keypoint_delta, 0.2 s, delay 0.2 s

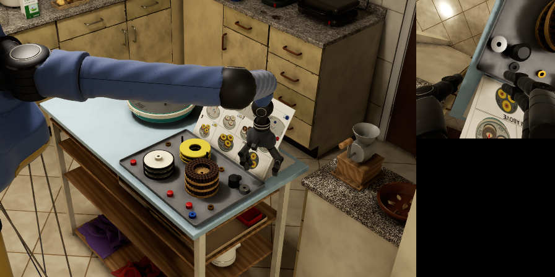R 206 1316 1660, 3 100 -2, -88 3 47, 84, tips 0 -60 177, 15 47 177, -15 46 177. Base. Camera 1393, 0 58 81, 100 -1 0

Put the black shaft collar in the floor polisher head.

R477499505462502511531497490t500519491i500481483m500481483 B500500500
